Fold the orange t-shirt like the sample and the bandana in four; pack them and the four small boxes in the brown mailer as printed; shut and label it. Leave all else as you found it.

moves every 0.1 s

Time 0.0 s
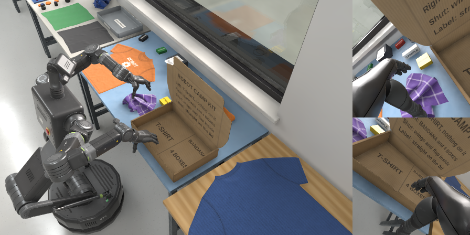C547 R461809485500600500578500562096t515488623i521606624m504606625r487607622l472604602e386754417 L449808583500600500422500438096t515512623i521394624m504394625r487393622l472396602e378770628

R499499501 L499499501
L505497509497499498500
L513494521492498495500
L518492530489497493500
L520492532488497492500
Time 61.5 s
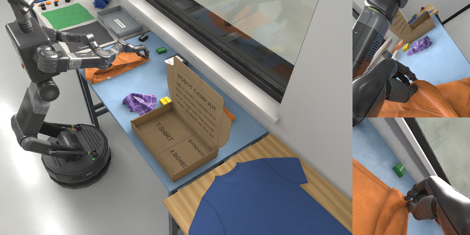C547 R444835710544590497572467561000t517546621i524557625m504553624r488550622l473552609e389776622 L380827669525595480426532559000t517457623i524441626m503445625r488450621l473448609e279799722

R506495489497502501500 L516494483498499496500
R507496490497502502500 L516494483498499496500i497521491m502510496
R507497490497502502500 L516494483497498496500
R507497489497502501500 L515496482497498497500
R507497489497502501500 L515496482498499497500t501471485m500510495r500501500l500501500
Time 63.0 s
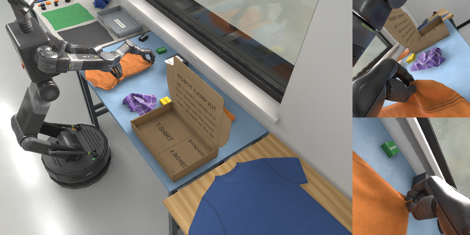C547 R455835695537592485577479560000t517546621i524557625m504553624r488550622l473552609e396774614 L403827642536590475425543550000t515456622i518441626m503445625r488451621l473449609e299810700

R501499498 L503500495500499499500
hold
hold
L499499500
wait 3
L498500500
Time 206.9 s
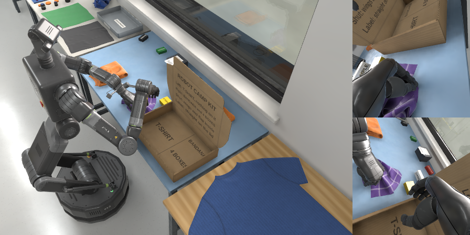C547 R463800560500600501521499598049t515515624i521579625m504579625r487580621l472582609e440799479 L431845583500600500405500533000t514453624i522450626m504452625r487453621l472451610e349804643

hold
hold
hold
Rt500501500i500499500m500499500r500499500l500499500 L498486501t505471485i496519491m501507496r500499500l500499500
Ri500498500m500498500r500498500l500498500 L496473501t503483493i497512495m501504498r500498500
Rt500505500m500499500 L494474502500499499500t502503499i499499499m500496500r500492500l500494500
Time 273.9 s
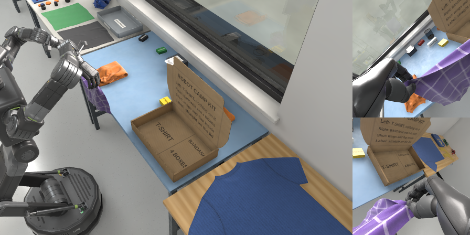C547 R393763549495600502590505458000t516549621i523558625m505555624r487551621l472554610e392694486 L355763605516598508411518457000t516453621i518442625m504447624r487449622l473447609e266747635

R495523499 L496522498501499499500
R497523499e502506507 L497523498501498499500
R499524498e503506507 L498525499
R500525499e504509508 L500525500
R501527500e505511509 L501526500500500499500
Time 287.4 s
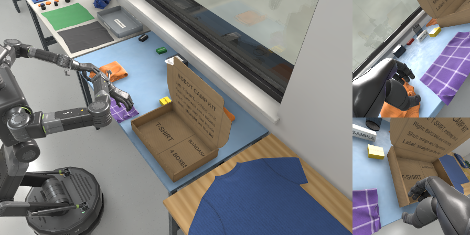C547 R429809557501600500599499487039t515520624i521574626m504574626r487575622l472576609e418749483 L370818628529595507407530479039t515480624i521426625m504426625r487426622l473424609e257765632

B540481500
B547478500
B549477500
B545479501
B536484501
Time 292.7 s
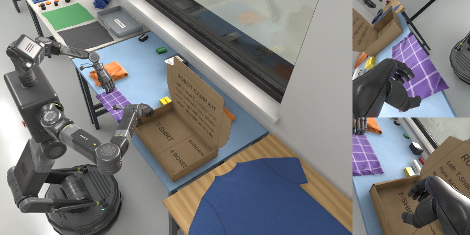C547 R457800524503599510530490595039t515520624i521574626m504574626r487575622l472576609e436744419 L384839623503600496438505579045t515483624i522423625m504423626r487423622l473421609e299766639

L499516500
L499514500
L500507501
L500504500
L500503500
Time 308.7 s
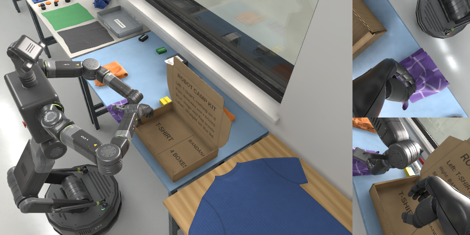C547 R457800524503599510530490595039t515520624i521574626m504574626r487575622l472576609e436745420 L421834577444542572474409533000t515455622i518441625m504443625r488447621l473445609e380769589

L505507491495500496500e498510497
L505507492495500496500
L502504495t503482492i502516495m500506498r500499500l500499500
L500501498498500499500t501498499i503507498m500501500r500495500l500495500
Lt499510502i502500500m500497501r500492500l500494500
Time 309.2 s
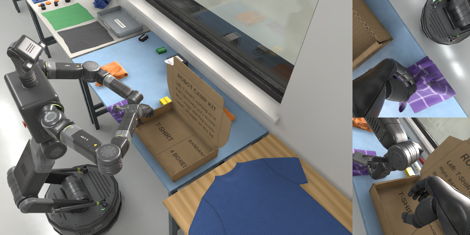C547 R457800524503599510530490595039t515520624i521574626m504574626r487575622l472576609e436745420 L424838574446550568469413539000t516456623i520441626m504443625r488446621l473444609e379772588

Lt499511502i501498499m500496500l500493500
Lt498511502
Lt500505501
Lt500501500
Lt500502500i500497501m500498500r500497500l500497500
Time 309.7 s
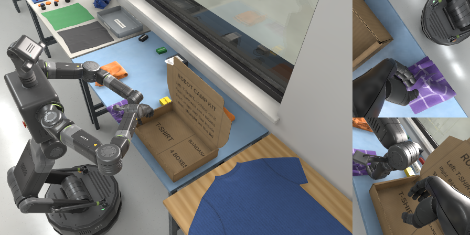C547 R457800524503599510530490595039t515520624i521574626m504574626r487575622l472576609e436745420 L424838574446550568469413539013t515467625i521439625m504439625r488439621l473437609e379772588

Lm500497500
Li500498500m500498500
hold
Lt500502500i500498500m500498500r500498500l500498500
Lt500503500i500497500m500497500r500497500l500497500
Li500497500
hold
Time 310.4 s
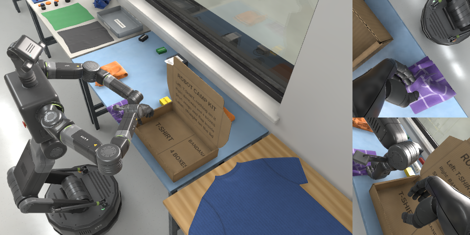C547 R457800523503599510530490595039t515520624i521574626m504574626r487575622l472576609e436745420 L424838574446550568469413539023t515472625i521434625m504434625r488434621l473432609e379772588

hold
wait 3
L500498499498500498500
L501497497496500497500
L502496496494500495500
L504496494492501493500
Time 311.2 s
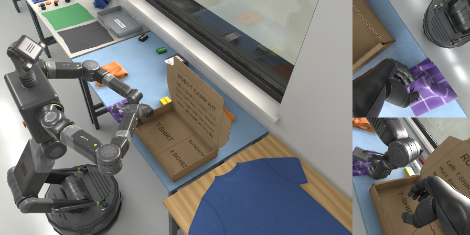C547 R457800523503599510530490595039t515520624i521574626m504574626r487575622l472576609e436745420 L425837573449556565466417544023t515472625i521434625m504434625r488433621l473431609e378772591

L504494494490500492500
L503493494489500492500
L502492496488500491500
L501491497488500491500
L500489498489500491500
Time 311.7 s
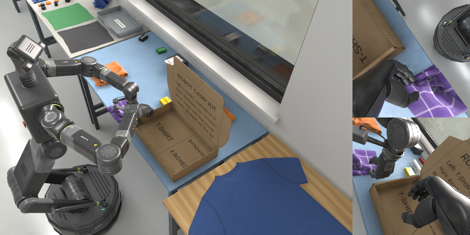C547 R457800524503599510530490595039t515520624i521574626m504574626r487575622l472576609e436745420 L427835569460575553454434559023t515472625i521434625m504434625r488433621l473431609e373772601

L499487497489500491500
L497485498488500492500
L496484499488500492500
L494483502489499491500e481499522
L491483503489499491500
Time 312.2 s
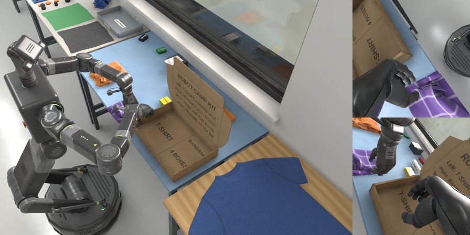C547 R457800523503599510530490595039t515520624i521574626m504574626r487575622l472576609e436745419 L427828568473590535445456571023t515472625i521434625m504434625r488433621l473431609e364773612

L489483505489500492500
L488485505491500493500
L490487505493500495500
L493490504495500497500
L495494502497500498500
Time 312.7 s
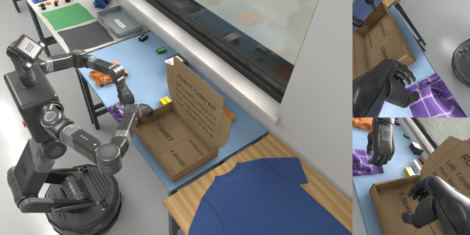C547 R457800524503599510530490595039t515520624i521574626m504574626r487575622l472576609e436744419 L423821570484597521441474576023t515472625i521434625m504434625r488433621l473431609e353774621

hold
L499499500
hold
hold
L495499500500500498500
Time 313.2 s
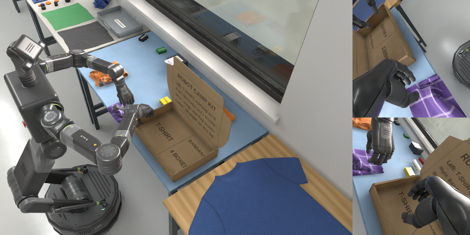C547 R457800523503599510530490595039t515520624i521574626m504574626r487575622l472576609e436744419 L422820570485597520440475576023t515472625i521434625m504434625r488433621l473431609e353774622

L492500499500501495500t500501500r500499500
L488502499500501493500
L485505499499501491500
L484509499499501489500
L484512498500501488500i500499500m500499500l500499500
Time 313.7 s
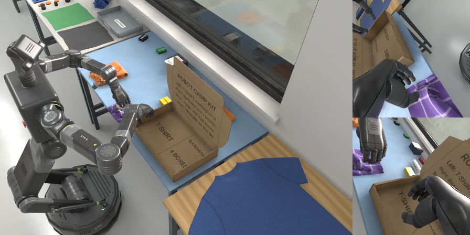C547 R457800524503599510530490595039t515520624i521574626m504574626r487575622l472576609e436744419 L417823569499598519439484577024t515473625i521434625m504434625r488433621l473431609e343778626

L486515498500501487500
L489517499499501487500
L491519500499501488500
L494520500500501489500
L496523500500501493500
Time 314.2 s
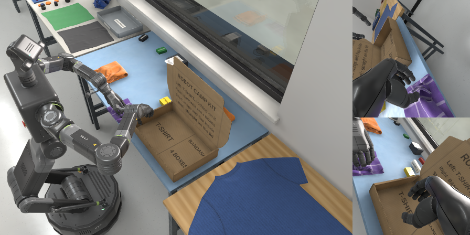C547 R457800523503599510530490595039t515520624i521574626m504574626r487575622l472576609e436744419 L413833568521596519438498579025t515473625i521433625m504433625r488432621l473430609e329786628

L498523500
L499520501
L499516500
L499508501
L499502500
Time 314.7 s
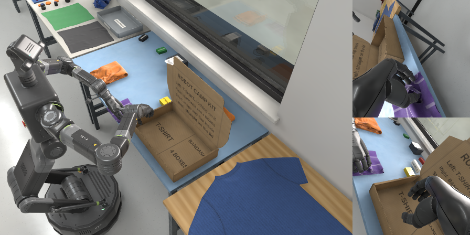C547 R457800523503599510530490595039t515520624i521574626m504574626r487575622l472576609e436744419 L413842568523595519439500579025t515473625i521433625m504433625r488432621l473430609e327791626

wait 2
Lt500498500i500502500m500502500r500502500l500502500
L500499500t501494499m500501500r500506500l500506500
L500499499t502485496i500507498m500504499
L500499499t503476492i499512497m500506498r500504500l500504500
L500499499t503472488i499515495m500509497r500502500
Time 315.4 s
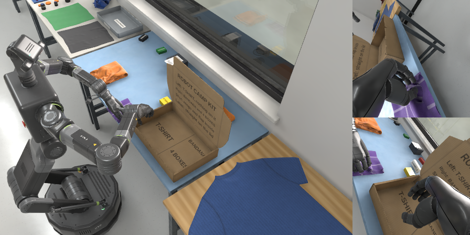C547 R457800523503599510530490595039t515520624i521574626m504574626r487575622l472576609e436744419 L413842568523595519439500579005t516459621i521440624m504437624r488438622l473436609e327791626

L500499499t502479490i499512496r500502500l500502500
L500499499i500511496m500506498r500503500l500503500
Lt502485492i500512496m500504499r500503500l500503500
L500499500t502485492i500513495m500504499r500503500l500503500
L501499499t502484492i499514495m500504499
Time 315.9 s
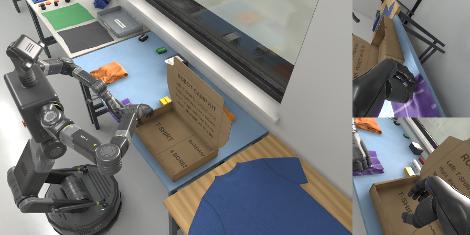C547 R457800523503599510530490595039t515520624i521574626m504574626r487575622l472576609e436744419 L413842567523595519439500579000t517451619i521442624m504443623r488442622l473440609e328791626

Lt502484492m500505499r500502500l499502500
Li499515495r500502500l499502500
L499500500t502483491m501505498r500502500l500502500
L500499500500500501500t502482491i499516494m501505498r500502500l500502500
L501497497503500505500m501506498r500502500l500502500
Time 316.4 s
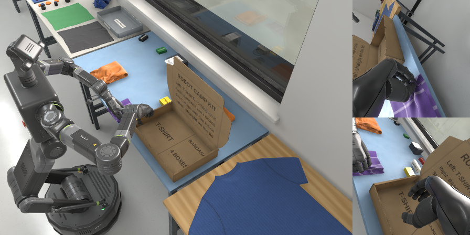C547 R457800523503599510530490595039t515520624i521574626m504574626r487575622l472576609e436744419 L414842566522596519439498579000t517451620i521442625m504444624r488445622l472443609e329791625

L503494494507500508500t502481490i499517493
L504493492509500510500l500501500
L504493492509500511500m500507497r500501500l500501500
L503496493509499511500t502481490i499518493l500501500
L502499494509499510500r500501500e530491488
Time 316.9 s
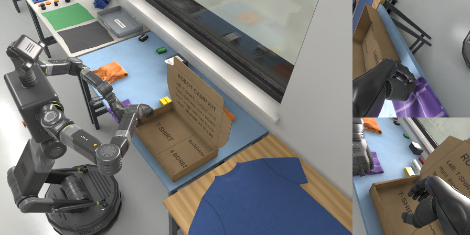C547 R457800523503599510530490595039t515520624i521574626m504574626r487575622l472576609e436744419 L415840563503594534441474576000t517449620i522441625m504447623r488447622l472445609e344788620

L502500494509499509500r500501500l500501500
L503501494509499510500t501481489i497519492m501505498r500501500l500501500
L503501493509499510500i497520492r500501500l500501500
L502500494509499509500l500501500
L500500497506500505500t502481489
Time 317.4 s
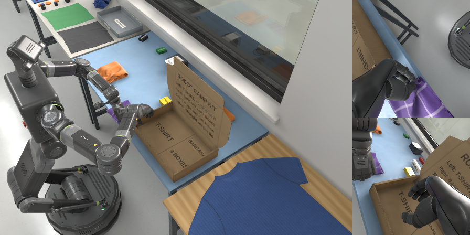C547 R457800523503599510530490595039t515520624i521574626m504574626r487575622l472576609e436745419 L417840560487586549446452569000t518449620i523441626m505448623r488448622l472447609e358784612

L500499500m500505498r500501500
L499499501500500500500
hold
Ll500501500
hold
hold
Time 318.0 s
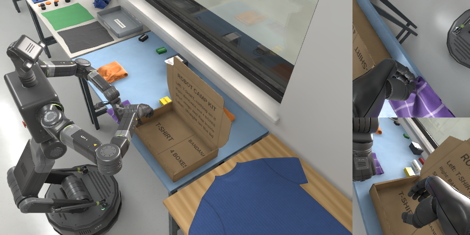C547 R457800524503599510530490595039t515520624i521574626m504574626r487575622l472576609e436745419 L417840560487586550446452569000t518449620i523441626m504449623r488449622l472447609e359784611

Lt501482490i497519492m500504498
L500500499t500494497i498512496m500500499r500497500l500497500
Lt498509503i499504499m500494502r500493500l500495500
L500499499t498515504i500501499m500493502r500493500l500493500
L500499499t498520504i499497499m500489502r500492500l500494500
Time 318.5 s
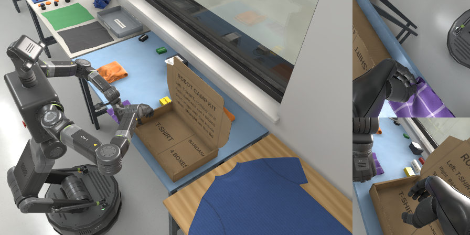C547 R457800523503599510530490595039t515520624i521574626m504574626r487575622l472576609e436745419 L417841560487586550446452569001t515459623i521443625m504443625r488443622l473442609e360784610

L500499498t499514503i499498500m500495501r500497500l500496500
L502498495497500497500t500507501i500496500m500496500r500496500l500495500
L503498493493500495500i500498500l500496500
L504498492492500494500
L504498492492500494500i500498501m500499500r500498500l500498500
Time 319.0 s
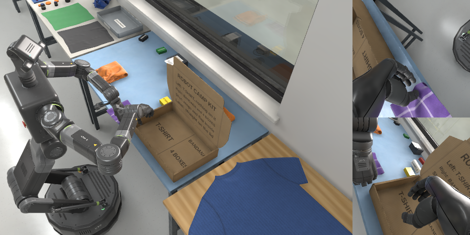C547 R457800524503599510530490595039t515520624i521574626m504574626r487575622l472576609e436745419 L419840556493591542443462573016t515469625i521438625m504438625r488438622l473436609e358786611

L503493494492500496500i500499500
L502486497493499497500t500502500i500498500m500498500r500497500l500497500
L501477500492498498500
L499472503491497498500t500502500i500498500m500498500r500498500
L496467510490495498500t500503500i500497500m500497500r500498500l500498500
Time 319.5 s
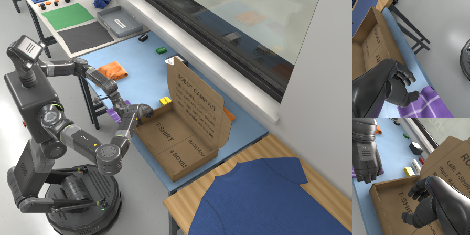C547 R457800523503599510530490595039t515520624i521574626m504574626r487575622l472576609e436745419 L420830555496596527439477576021t515471625i521435625m504435625r487434622l473432609e354785615

L492464519490493498500t500502500
L489465527490493499500t500503500i500497500m500497500r500497500l500497500
L488469531491492499500
L488476532493492499500t500504500i500497500m500497500r500497500l500496500e472489522
L487481532495491499500t500502500i500498500m500498500l500498500
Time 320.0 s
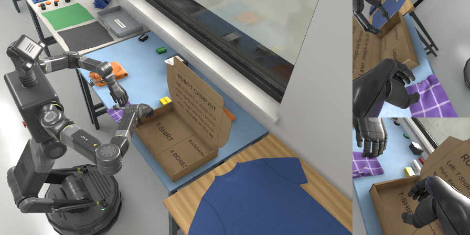C547 R457800524503599510530490595039t515520624i521574626m504574626r487575622l472576609e436745419 L415815570497599511428490569030t515476625i521431625m504431625r487430622l473428609e341780626

L488484533496491499500t500503500i500497500m500497500r500497500l500497500
L488486534497491499500
L487487536497490499500t500503500i500497500m500497500r500497500l499497500
L486488537497490499500
L486490540498491498500t500503500i500497500m500497500r500497500l500497500
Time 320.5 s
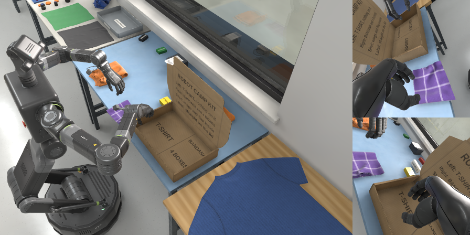C547 R457800523503599510530490595039t515520624i521574626m504574626r487575622l472576609e436745419 L409808588498600504417496555037t515479625i521427625m504427625r487426622l472425609e325776634

L487491541498491498500l500498500
L488493539498491499500t500503500i500498500m500498500r500498500l500498500
L488496536498492499500i500498500r500498500l500498500
L490498529498494499500m500498500
L493499521499496500500m500499500
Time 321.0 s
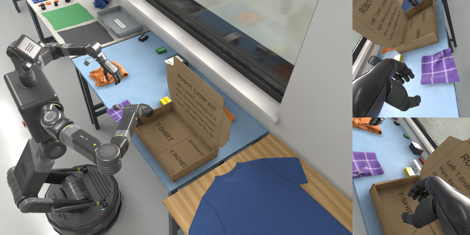C547 R457800524503599510530490595039t515520624i521574626m504574626r487575622l472576609e436745419 L403805607500600500410500543043t514482625i521424625m504424625r487423622l473421609e309773638

L497499511500498500500
hold
L499499500
hold
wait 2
R493500504502502499500
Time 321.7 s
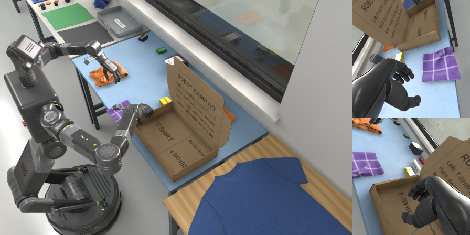C547 R457800524503599510530490595039t515520624i521574626m504574626r487575622l472576609e436745419 L402805608500600501409500542043t514482625i521424625m504424625r487423622l473421609e308773638

R487502509503504498500t500499500i500501500m500501500l500501500
R480505513504506497500
R475508517506508496500r500501500
R470510521507509496500
R468512523508510496500t500499500i500501500l500501500
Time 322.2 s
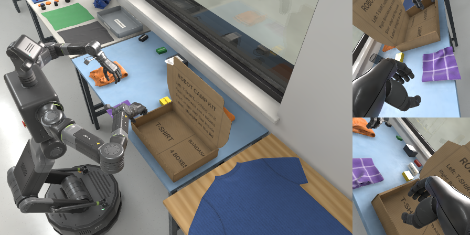C547 R446804531510598517540480590041t515519624i521575626m504575626r487576622l472577609e439748424 L402805608500600501409500542043t514482625i521424625m504424625r487423622l473421609e308773638

R468513524509510495500
R469514524509511495500m500501500e518525539
R470514524509511495500
R470515523509510494500t500499500r500501500
R471516523508510495500
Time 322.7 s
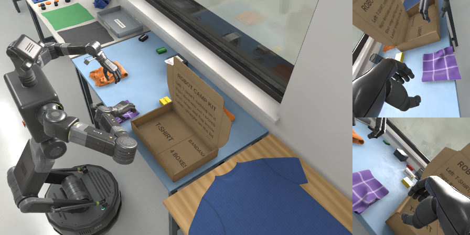C547 R430812545523593530553462576042t515518624i521576626m504576626r487576622l472578609e447763445 L402805609500600501409500542043t514482625i521424625m504424625r487423622l473421609e308773638

R471517523508511495500e501544558
R472518523508510494500e493544557
R471519523507508494500e485544554
R470521525505507495500e480541553
R469522526505507495500e475538551
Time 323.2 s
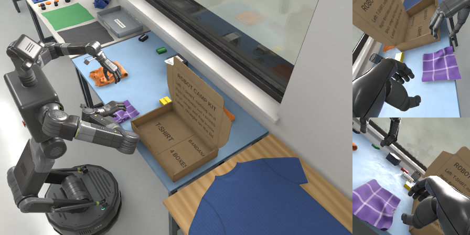C547 R415822558537585536561448560043t515517624i521576626m504576626r487577622l472578609e442787474 L402805609500600500409500542043t514482625i521424625m504424625r487423622l473421609e308773638

R470524526505507494500e470535546
R472525524505506494500e465536534
R477528519504506495500e462540517
R484529513504506495500e462539503
R493529507503504496500e468532491
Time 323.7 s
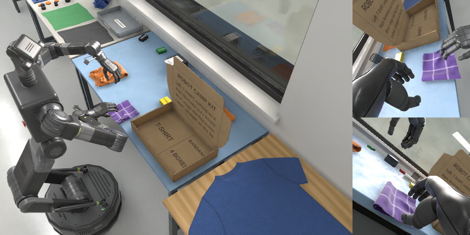C547 R402836570550578538562438548043t515517624i521576626m504576626r487577622l472578609e423807489 L402805609500600500409500542043t514482625i521424625m504424625r487423622l473421609e308773638

R500528503502502498500e475525484
R503524501e482517484
R503519501e490510490
R502510500
hold
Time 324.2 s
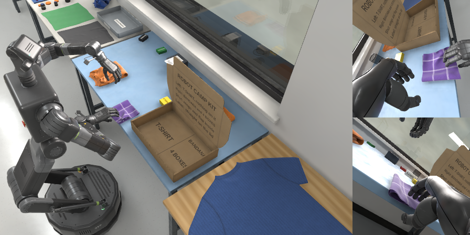C547 R403848571552576538561436546043t515517624i521576626m504576626r487577622l472578609e415815483 L402805609500600500409500542043t514482625i521424625m504424625r487423622l473421609e308773638

R500499499
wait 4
R501499499
hold
hold
hold
R500501499
R500503499
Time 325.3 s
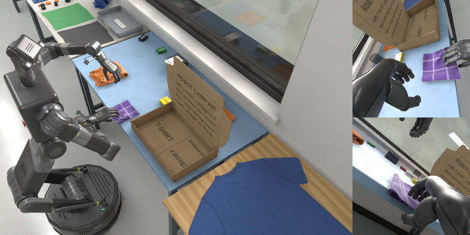C547 R403848571552577538561436546043t515517624i521576626m504576626r487577622l472578609e415815483 L402805609500600500409500542043t514482625i521424625m504424625r487423622l473421609e308773638

R500504499
R500503499t500501500i500499500m500499500r500498500l500499500
Rt500505499i500497499m500498499r500493500l500493500
R501499500t500503500i500497500m500497500r500498500l500499500
R501498500t500504500i500497500m500498500r500495500l500495500
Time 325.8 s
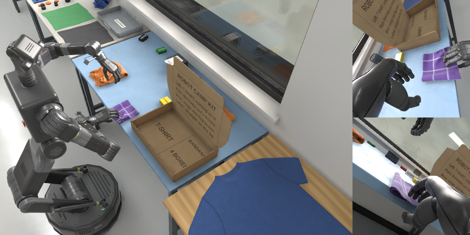C547 R403849572552576538561436546039t515521624i521574625m504575625r487572622l472574610e415815483 L402805609500600500409500542043t514482625i521424625m504424625r487423622l473421609e308773638

R501498500t501511498i500493499m500496499
R501498499t500503500i500496500m500495500r500498500l500498500
R501497499t500505499i500496499m500497499r500497500l501497500
Rt499497501i500499500m500499500r500498500l501498500
R501498500t500501501i500496500m500495500r500497500l500497500
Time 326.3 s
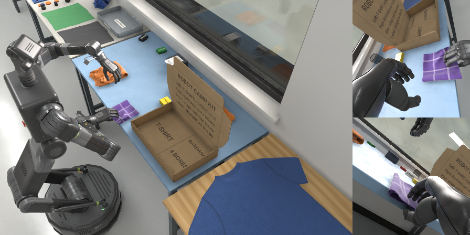C547 R403848572552577538561436546028t515527623i521569625m504570625r487568622l473570610e415815483 L402805609500600500409500542043t514482625i521424625m504424625r487423622l473421609e308773638

Rt500501501
R500497499t500504500i500496500m500495500r500497500l500497500
R499498498t500504499i500498500m500498499r500495500l500495500
R499498498t501512497i500494499m500496499r500495500l500495500
R499498498t500503500i500496500m500496500r500498500l500498500
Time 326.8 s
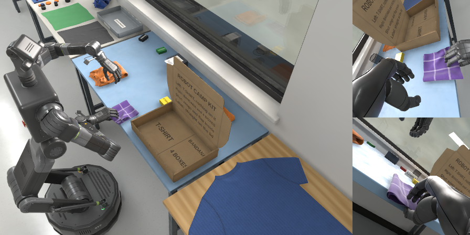C547 R403848572552577538561436546017t516532623i521564625m504565625r487562622l472564610e415815483 L402805609500600500409500542043t514482625i521424625m504424625r487423622l473421609e308773638

R499498498t500507498i500496499m500497499r500498500l500498500
R499498498t501517494i499490497m500494498r500497500l500497500
R499498498t503528487i499484494m500491496r500496500l500496500
R499498498t503522490m500493498
R499499498i500486495m501494498r500498500
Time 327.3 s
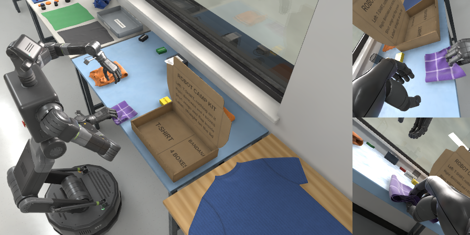C547 R403846571552576538561435545000t516544620i520560624m504559623r487558622l472560610e415815483 L402805609500600500409500542043t514482625i521424625m504424625r487423622l473421609e308773638

R499499498t503519490i500485494m501494498r500498500l500498500
R500499499t503520490i500484494m501493498
R501498500m500493498r500498500
Rl500499500
Rt502521490i498483494m500492497r500498500l500498500
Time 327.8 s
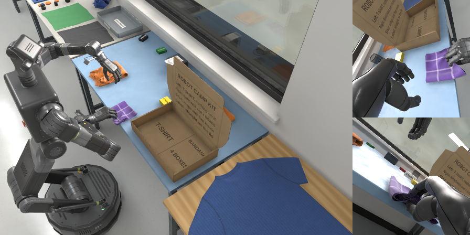C547 R403846571552576538561436546000t517545621i522560625m504559624r487556622l472557610e415815483 L402805609500600500409500542043t514482625i521424625m504424625r487423622l473421609e308773638

hold
hold
R501499499t503522489i499481493m500491497r500498500l501499500
hold
Rl500499500
Rt503523488i499480492m501491496r500498499l500498500
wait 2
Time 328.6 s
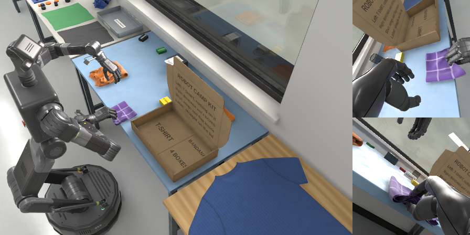C547 R403845571552576538561436546000t516545621i519560626m504557625r487553621l472554610e416815483 L402805609500600500409500542043t514482625i521424625m504424625r487423622l473421609e308773638

R501495500
R502488500e505495503
R505480501e508493504
R507474502m500491496e509492504
R508470503e510492505
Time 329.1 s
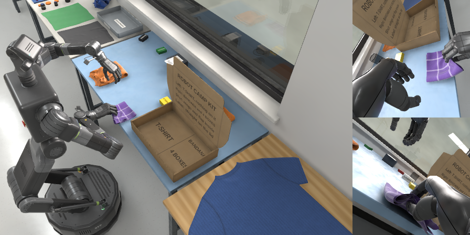C547 R405837572552577538561436546000t516545621i519560626m504557625r487553621l472554610e418812484 L402805609500600500409500542043t514482625i521424625m504424625r487423622l473421609e308773638

R510466505e511490506
R512466506e511489506
R513466507e512488507
R514468507e512487507
R515468507t503524488e512487507
